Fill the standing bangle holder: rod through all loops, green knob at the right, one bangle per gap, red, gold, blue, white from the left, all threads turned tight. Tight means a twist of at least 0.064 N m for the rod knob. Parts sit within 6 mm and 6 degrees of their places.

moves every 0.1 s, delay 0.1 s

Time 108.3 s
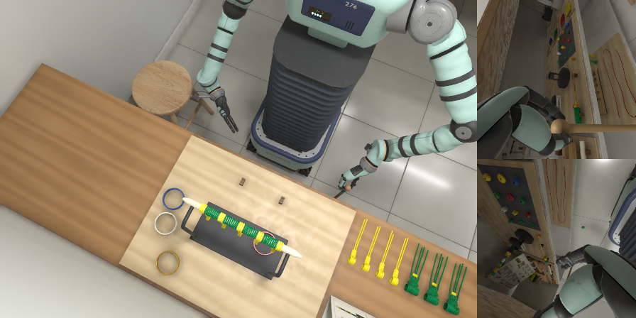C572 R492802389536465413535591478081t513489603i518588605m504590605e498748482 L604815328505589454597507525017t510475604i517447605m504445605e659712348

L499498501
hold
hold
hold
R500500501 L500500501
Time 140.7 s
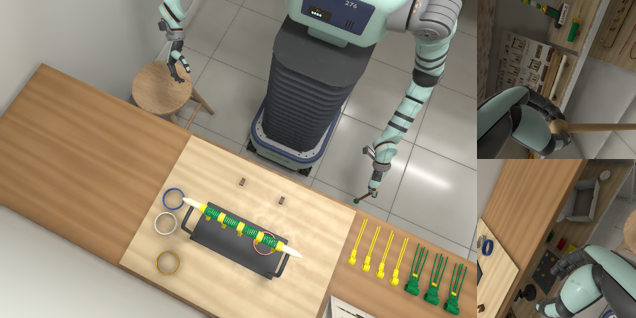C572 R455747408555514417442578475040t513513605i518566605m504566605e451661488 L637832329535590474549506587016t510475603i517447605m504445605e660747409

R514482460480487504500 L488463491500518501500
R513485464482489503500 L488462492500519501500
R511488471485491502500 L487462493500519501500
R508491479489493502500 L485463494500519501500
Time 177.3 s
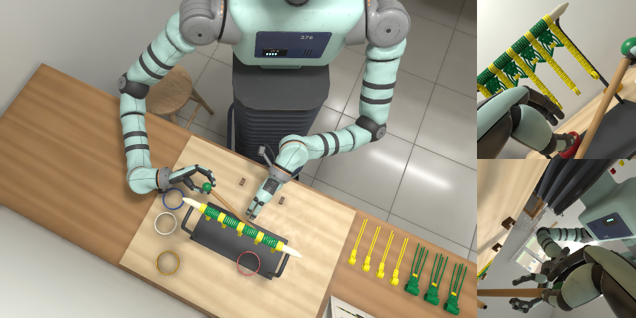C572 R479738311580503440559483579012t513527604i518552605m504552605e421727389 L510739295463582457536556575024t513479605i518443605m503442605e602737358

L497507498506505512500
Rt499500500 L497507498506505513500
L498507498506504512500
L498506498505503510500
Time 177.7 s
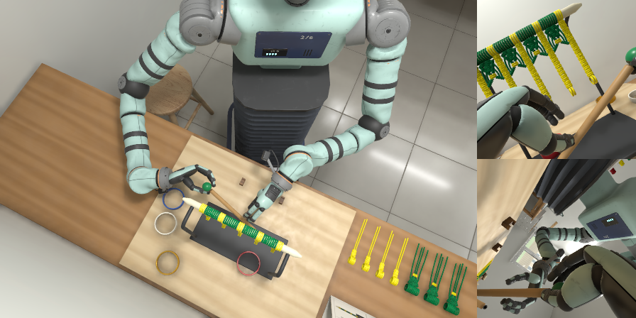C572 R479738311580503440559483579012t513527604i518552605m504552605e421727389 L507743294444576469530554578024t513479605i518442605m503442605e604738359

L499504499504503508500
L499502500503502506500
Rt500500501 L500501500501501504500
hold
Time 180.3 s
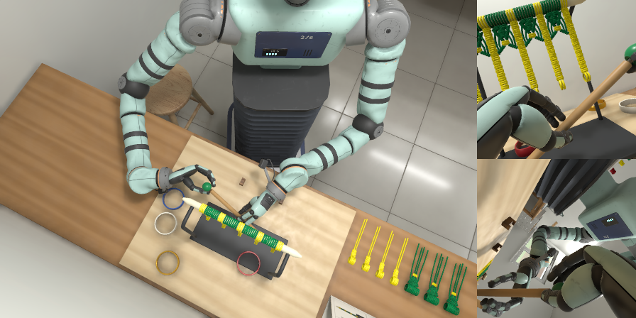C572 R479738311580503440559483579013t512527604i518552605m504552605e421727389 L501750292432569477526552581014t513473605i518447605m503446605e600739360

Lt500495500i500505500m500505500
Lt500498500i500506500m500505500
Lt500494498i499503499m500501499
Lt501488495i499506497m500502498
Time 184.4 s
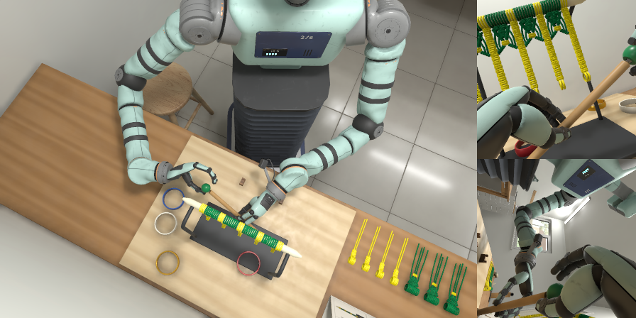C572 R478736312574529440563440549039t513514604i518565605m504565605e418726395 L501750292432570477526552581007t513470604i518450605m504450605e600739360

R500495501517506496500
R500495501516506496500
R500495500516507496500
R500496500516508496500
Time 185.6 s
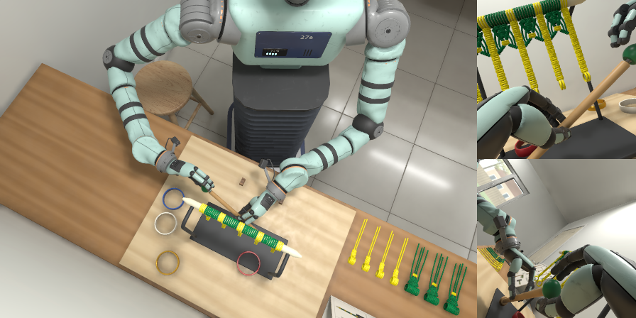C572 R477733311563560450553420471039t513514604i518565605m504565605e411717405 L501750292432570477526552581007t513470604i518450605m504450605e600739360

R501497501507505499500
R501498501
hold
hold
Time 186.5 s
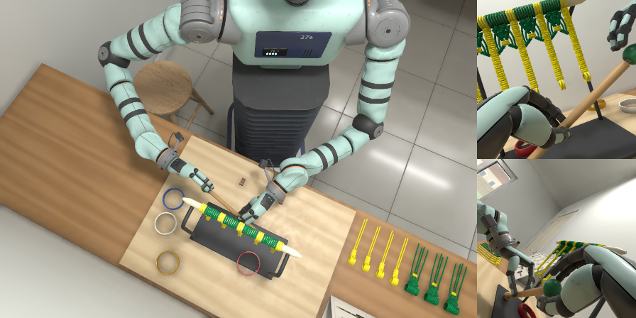C572 R477733311562563453547422458033t513517604i518563605m504563605e409714405 L501750292432570477526552581007t513470604i518450605m504450605e600739360

R500499500500498500500t500505499i500496499m500497499
R500499500t500501500i500499500m500499500
Rt500505500i500497500m500498500
Rt500498500i500500501m500500501
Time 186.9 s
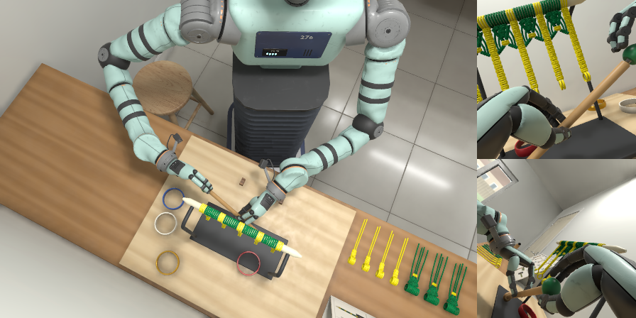C572 R477733310563563454548422459029t513520604i518561605m504561605e409714404 L501750292432570477526552581007t513470604i518450605m504450605e600739360

Rt500498500
Ri500501500
Rt500502501i500497500m500496500
Rt500504500i500494499m500494499
Rt500505500i500495500m500494499
Rt500505500i500495500m500494500
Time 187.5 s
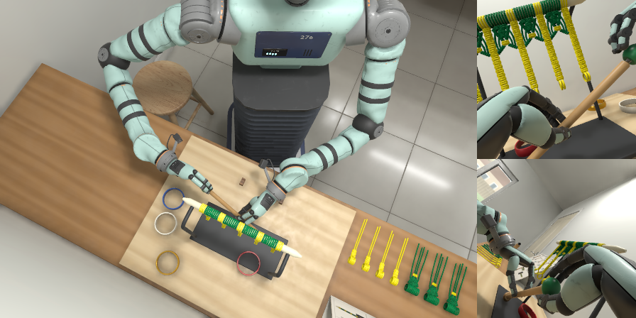C572 R476733310563563454548422459025t513520605i518558605m504558606e409714404 L501750292432570477526552581007t513470604i518450605m504450605e600739360

Rt500499500i500496500m500499500
Rt500503499i500499499
Rt501508498i500498499m500498499
Rt501507498i500500499m500499499
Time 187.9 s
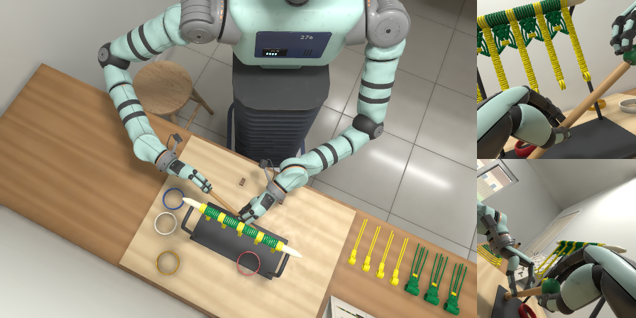C572 R476733310563563454548422459022t513520605i518554605m504555606e409714404 L501750292432570477526552581007t513470604i518450605m504450605e600739360

R501498501499500500500t500505499i500498500m500498499
R501498501497498502500m500497499
R501498501494496504500e503505498
R501498502491494507500
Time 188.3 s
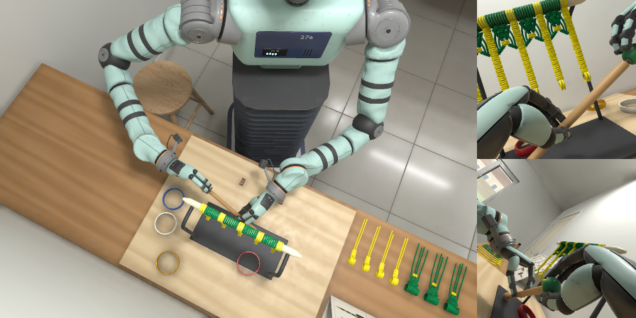C572 R476733310562563453549422461021t513523604i518555605m503556605e409714404 L501750292432570477526552581007t514470604i518450605m504450605e600739360

R501499502488492509500
R501499501487491510500
R501498501487491510500
R501498502487491510500
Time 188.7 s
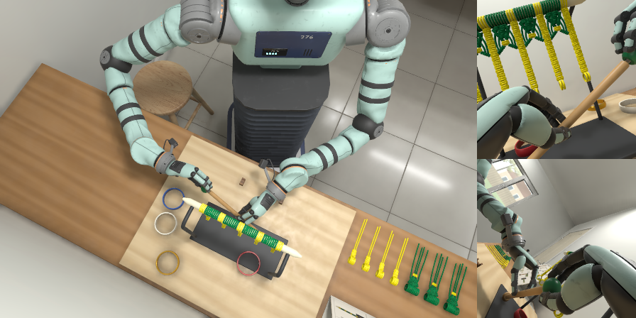C572 R476734310560562450562424481020t513523604i518554605m503555605e410715402 L501750292432569477526552581007t514469604i518450605m504450605e600739360

R501498501487491510500
R501498501487490510500
R501498501486490510500
R501499501486491510500
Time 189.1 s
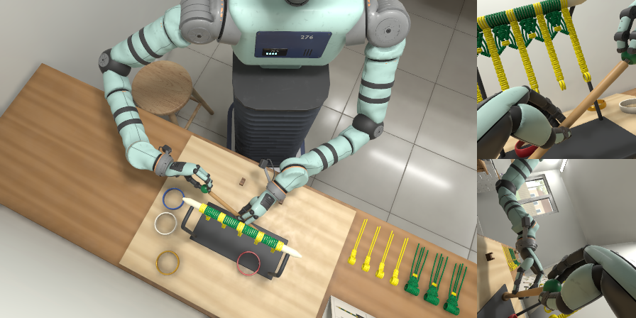C572 R476733311558560446574433505019t514523604i518554605m503555605e410714399 L501750292432569477526553581007t514469604i518450605m504450605e600739360

R501499502487491510500t497503499
R501498502487491511500
R501498501487491511500
R501498501487491510500 L500500501
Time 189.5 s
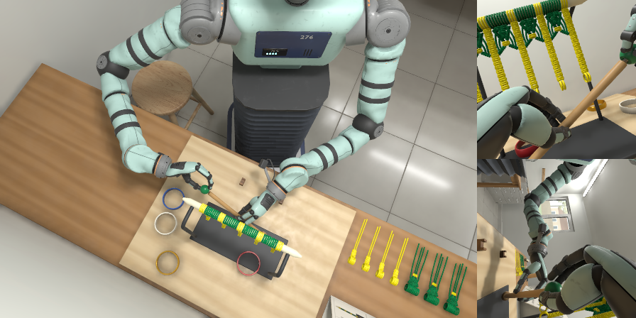C572 R476734311557558441581449528019t514523604i518553605m503555605e409712396 L501750292432569477526553581006t514469604i518450605m504450605e600739360

R501498501487491510500
R501498501487491510500
R501498500487491510500
R501499500487491510500t497503500
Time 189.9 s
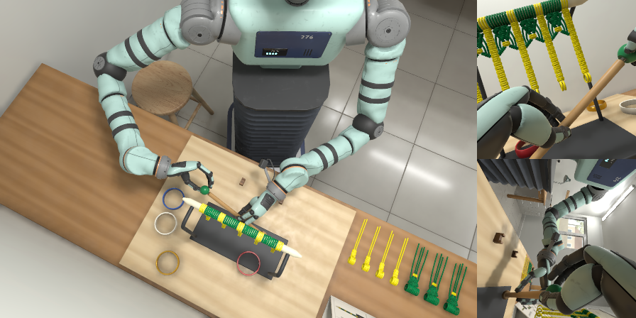C572 R476734311557554438582469548018t514523604i518553605m503554605e408709393 L501749292432569477526553581006t514468604i518449605m504450605e600739360

R501498501488491510500t499505500i500498500
R501498501490493508500t499505499i500498499m500499500
R502498501492495505500t499506499i500497499m500498500
R502498500496497503500
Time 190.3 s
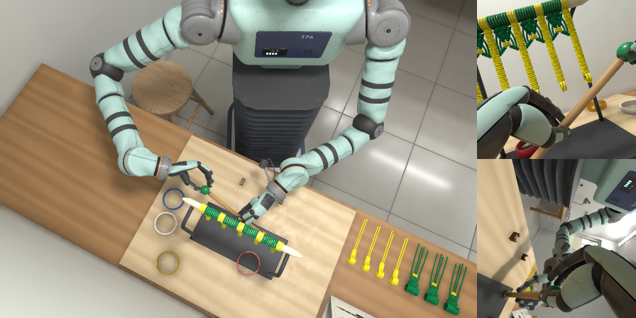C572 R476734311558551436578490562014t515526604i518552605m503553605e408706390 L502749292432569477526553581006t514468604i518449605m504450605e600739360

Lt500487495
Rt497504499i500499500m500498499 Lt499487495
Ri500498500
Ri500499500 Lt499487495i500506498
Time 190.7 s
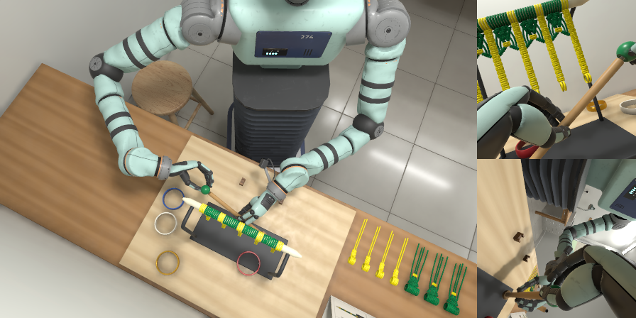C572 R476734311558550435576495564010t517528604i518550604m503552605e408706389 L502749292432569477526553581006t514468604i518449605m504449605e600739359

Rt497499500i500503501m500501500
Rt496493501i500509501m500507501
Rt496488501i500513501m500510501
Rt496489500m500509500
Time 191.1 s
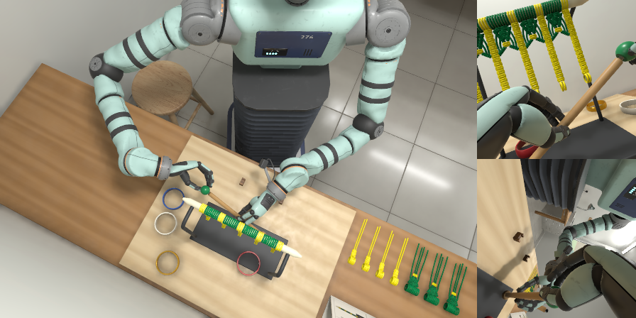C572 R476734311558550435576494564014t516526604i518552605m503554605e408706389 L502749292432569477526553581006t514467604i518447606m504448606e600739360

R501498501t496490500m500505500
Rt495493500
Rt495495500
Lt501489496
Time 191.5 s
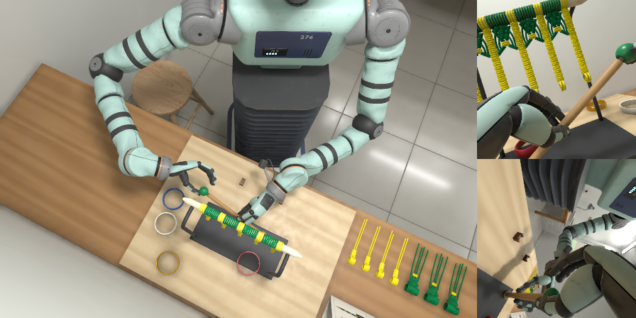C572 R476734311558550435577494564034t515516604i518562605m503562605e408706390 L501749292432569477526553581006t514467604i518447606m504448606e600739360

Rt500501500 Lt502488496
Rt502503500
Lt502488495i500506498
Lm500506498
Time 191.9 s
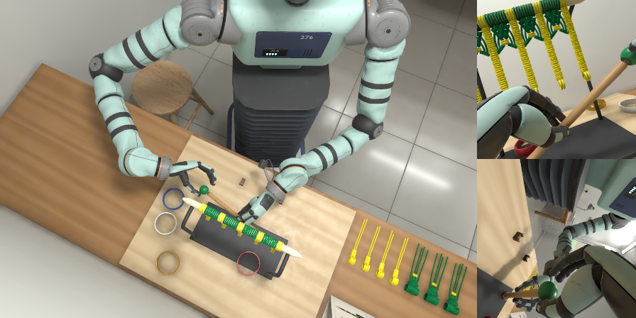C572 R476734310558550435576494564036t511514604i518562605m503562605e408706390 L501750292432570477526552581007t514467604i518448606m504449606e600739360

Rt501503500i500497500m500497500
Rt500508500i500492500m500491500
Rt500507500i500494500m500494500
Rt500505499i500497499m500499499
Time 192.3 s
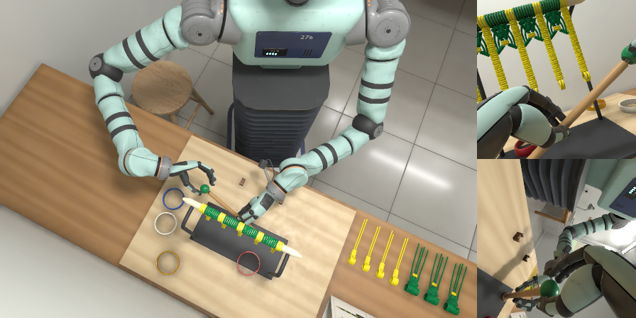C572 R476734311558550435576494564032t513516604i518561605m503561605e408706390 L501750292432570477526552581007t514467604i519448605m504448606e600739360

Rt501508498i500495499m500499499
Rt501510498i499494499m500498499
Ri499494498
Rt501509498i499493498m500497499
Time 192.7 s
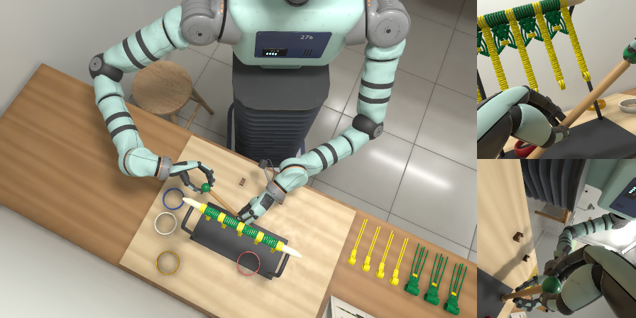C572 R476734310558550435576494564021t513523604i518556605m503556605e408706390 L501750292432570477526552581007t514467604i519448605m504448606e600739360

Ri500492498m500496499
R500499501
R500499500
hold
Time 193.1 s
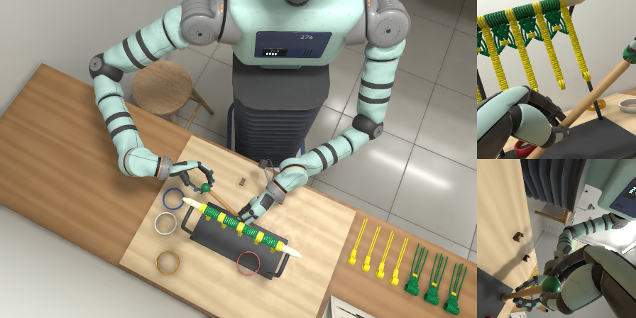C572 R476734310558550435576494564020t513523604i518555605m503555604e408706390 L501750292432570477526552581007t514467604i519448605m504448606e600739360

hold
Rt500506499i500495499m500499500
hold
hold
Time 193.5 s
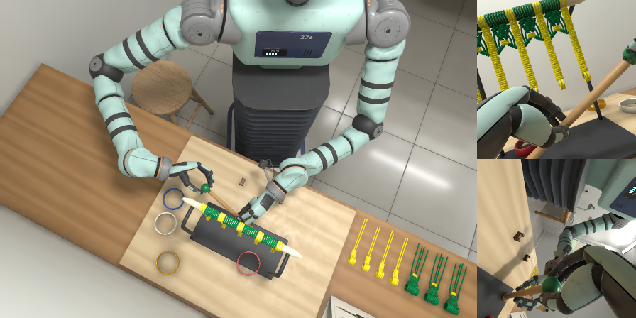C572 R476734310558550435576494564020t513522604i518555605m503555605e408706389 L501750292432570477526552581007t514467604i519448605m504448606e600739360

Lt501494498i500503499m500503499
Lt500499500i500500501m500501500
Lt500501500i500499500m500499500
Lt500501500i500498500m500498500
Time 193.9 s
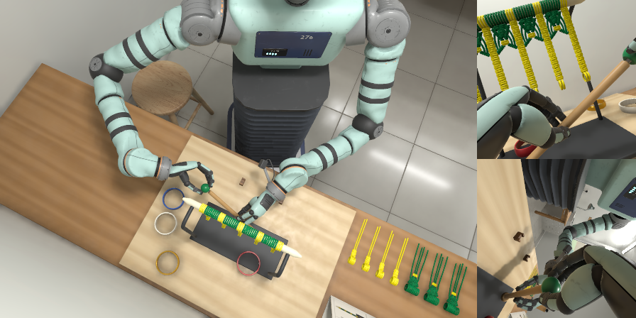C572 R476734310558550435576494564020t513522604i518555605m503555605e408706389 L501750292432569477526552581009t513469604i519447606m504448606e600739360

Lt500502499i500498499m500497499
Lt500502500i500497500m500497500
Lt500507500i500496500m500496500
Li499498500m500498500
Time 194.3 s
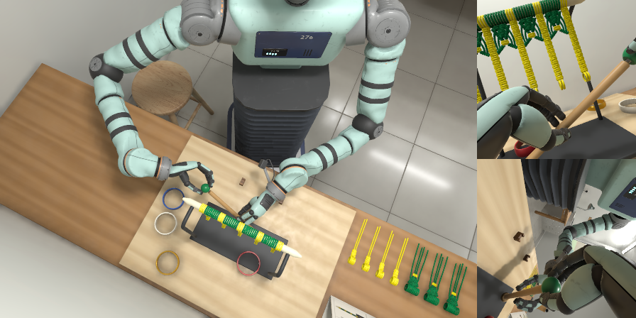C572 R476734310558550435576494564020t512522604i518555605m503555605e408706389 L501750292432569477526552581013t513470604i519445605m504445606e600739360

Lt500506501
hold
Lm500500499
hold
L500498500
L499498500500499500500
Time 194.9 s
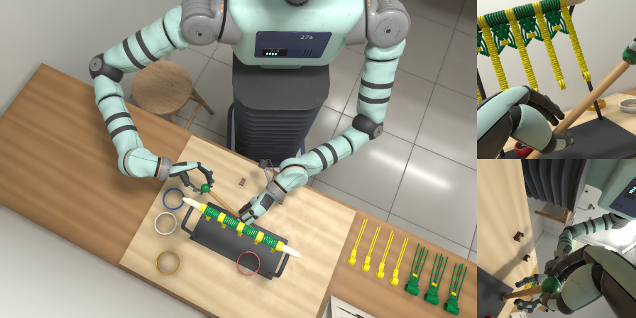C572 R476734310558550435576494564020t512522604i518555605m503555605e408706389 L501750292432569477526552581022t513478605i518443605m504443605e600739360

L499498500
L500498500
L500498500
hold
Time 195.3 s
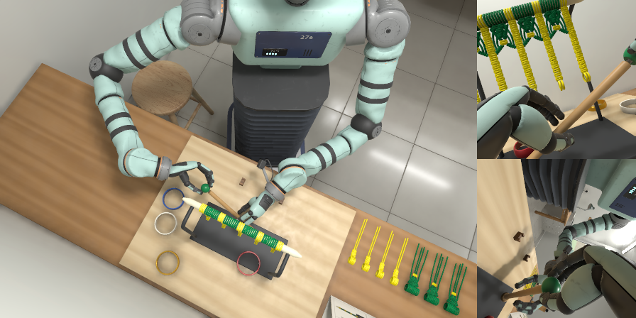C572 R476734310558550435576494564020t512522604i518555605m503555605e408706389 L500750292432570477526552581022t513478605i518443605m504443605e599739360

hold
Lt500496500i500503500m499502500
Lt500494500i500505500m499504500
Lt500494500i500505500m500505500
Lt500494500i500506500m500505500
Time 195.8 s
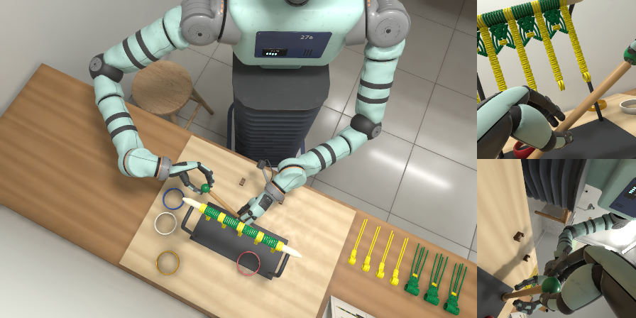C572 R476734310558550435576494564020t512522604i518555605m503555605e408706389 L500750291432570477526552581015t513474605i518447606m503446605e599739360

Lt500494500i500506500m500505500
Li500506500m500505500
Lt500496499i500503499m500501500
Lt500490496i499506497m500502498
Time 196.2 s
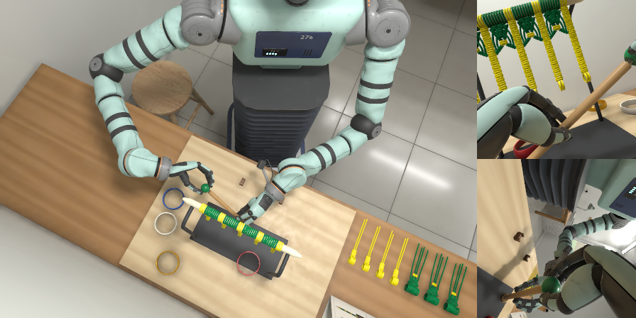C572 R476734310558550435576494564020t512522604i518555605m503555605e408706389 L500750291432570477526552581009t513471606i518450606m503450606e599739360

Lt501484494i499509496m500503498
Lt501483494i499511496m500504498
Lm501505498
Rt502507498m501498499
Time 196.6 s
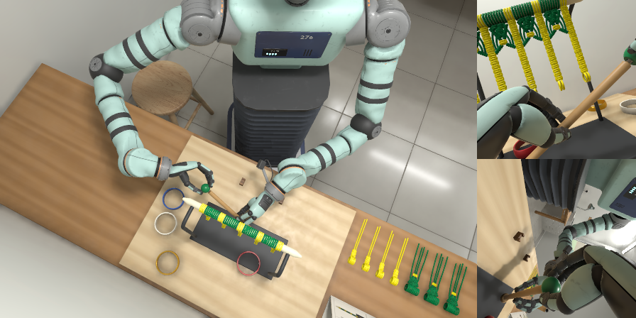C572 R476734310558550435576494564020t512522604i518555605m503555605e408706389 L500750291432570477526552581007t513470605i518450606m503449605e599739360

hold
hold
Lt502484494i499508497
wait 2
Li500509497
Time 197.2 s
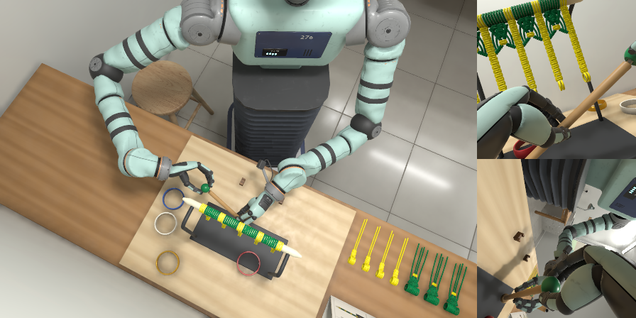C572 R476734310558550435576494564020t514522604i518555605m504555605e408706389 L500750291432570477526552581007t513469605i517450606m504449605e599739360

Lt502485494
hold
hold
Rt499507499
hold
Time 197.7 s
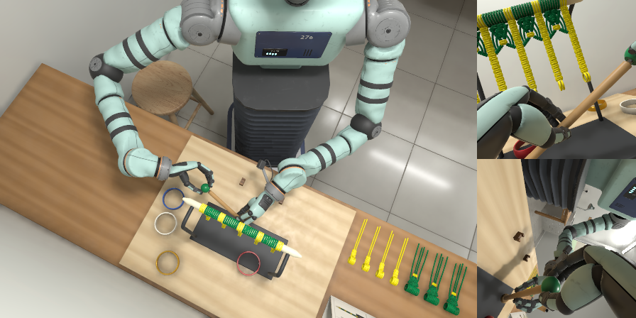C572 R476734310558550435576494564020t514522604i518555605m504554605e408706389 L500750291432570477526552581007t513469605i518450606m504449605e599739360

hold
hold
hold
R500498502
hold
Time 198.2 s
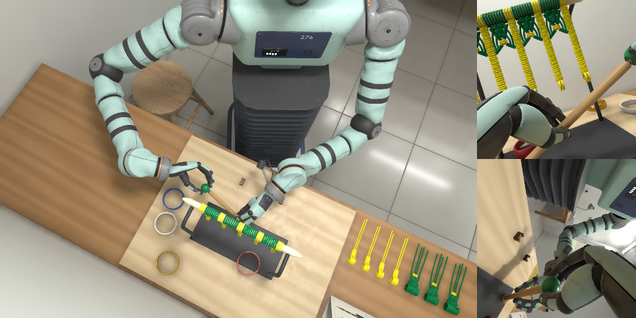C572 R476734310558550435577494564020t513522604i518555605m504555605e408706389 L500750291432570477526552581007t513469605i518450606m504449605e599739360

hold
R500497502
hold
hold
Rt501508498i499494498
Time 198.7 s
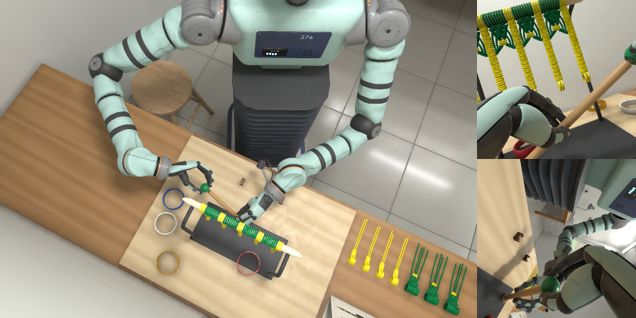C572 R476734310558550435577494564020t513522605i518555605m504555605e408705390 L500750292432570477526552581007t514469605i518450606m504449605e599739360

Rt501509498i499493498
Rt501510497m500497499
hold
hold
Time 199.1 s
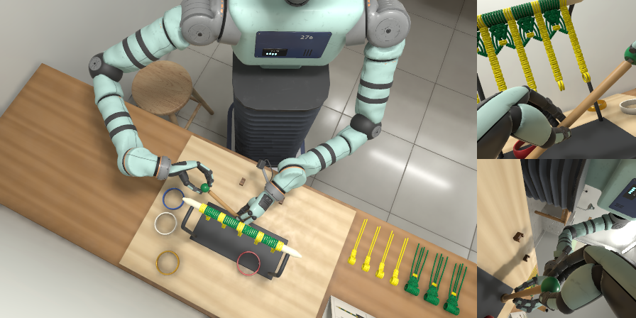C572 R476734310558550435577494564020t513523604i518555605m504555605e408706390 L500750291432570477526552581007t513469604i518450606m504449605e599739360

R501498502498499502500t500506499i499495499m500499500
R501499501496498503500
R501499501494496504500
R501498501493495506500m500498499
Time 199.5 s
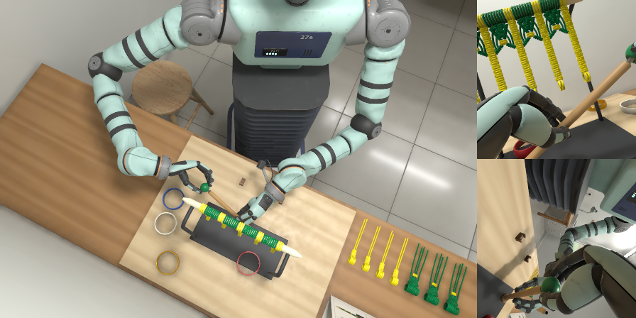C572 R475734311558549435575499566020t513522604i517555605m504555605e407705390 L500750291432570477526552581007t513469604i518450606m504449605e599739360

R500498501492495507500
R501498501492495506500
R501498501494495505500
R501498501496497504500
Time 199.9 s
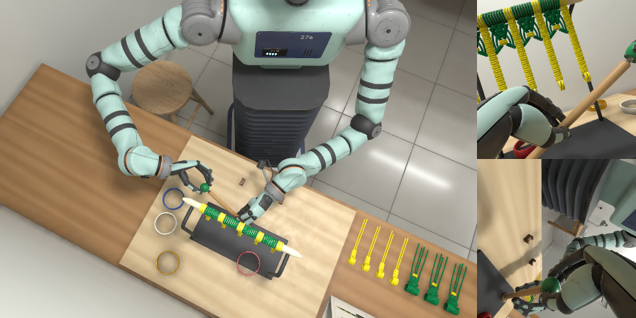C572 R475734311559547434569514571020t513522604i517555605m503555604e407703389 L500750291432570477526552581007t513469604i518450606m504449605e599739360

R501499501498499502500
hold
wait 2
R500497502
hold
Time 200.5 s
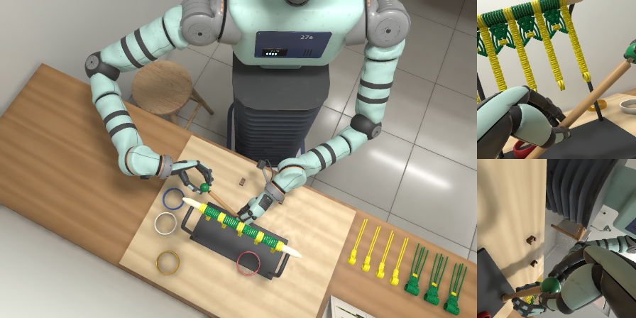C572 R475734311559546434567517572020t513522604i517555605m503554604e407702388 L500750291432570477526552581007t513469604i518450606m504449605e599739360

R498496503
R497495505
R495495507501501499500
R494495507503504497500
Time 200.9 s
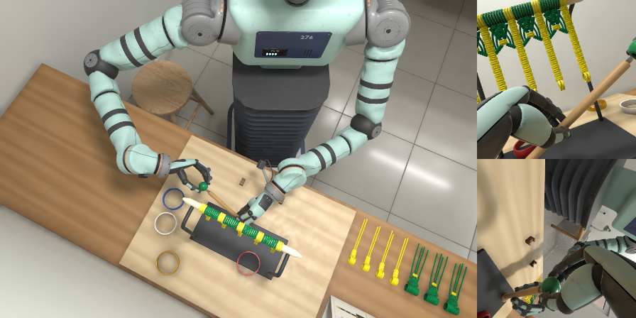C572 R474733312559546434567517572020t513522605i517555605m503554604e406701389 L500750291432570477526552581007t513469604i518450606m504449605e599739360

R496498507506508495500
R498500506508511493500
R501503505511515491500
R504506504514519489500 L502497502
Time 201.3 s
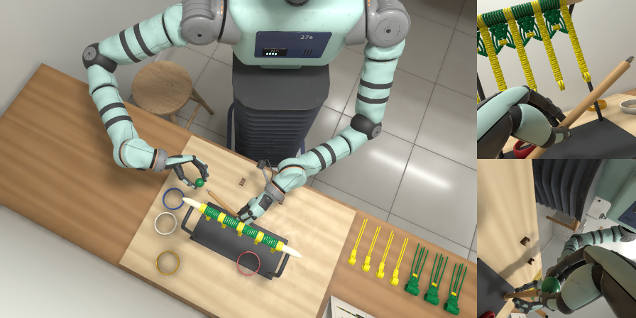C572 R472732314555548431576506565020t513522605i517555605m503554604e405701395 L500750291432570477526552581007t513469604i518450606m504449605e599739360

R506507503515520489500e502513515 L504495502
R506507503515521490500e502510513 L507493501499499499500e506497496
R505506502516521491500e500504511 L514490497499498497500
R505506502516520492500e498497507 L522489492498498496500
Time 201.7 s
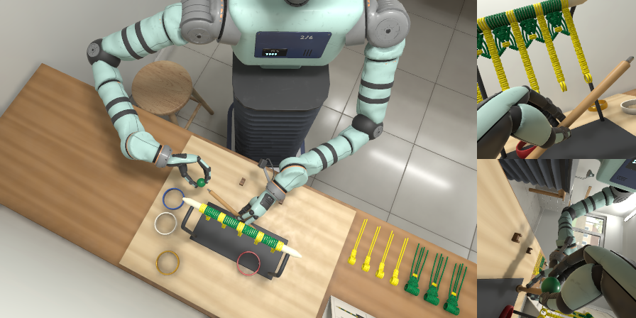C572 R473736315542556429591481538020t513522605i517555605m503554604e405705401 L502749292433570476525552581007t513469604i518450606m504449605e600738359

R506507502517520492500 L532490486497498494500
R506506502517521493500 L539490481496497492500
R506506501517520495500t500509498i500494498 L543491479495496491500
R507506501517519495500t500510498i500493498 L543492479495496491500
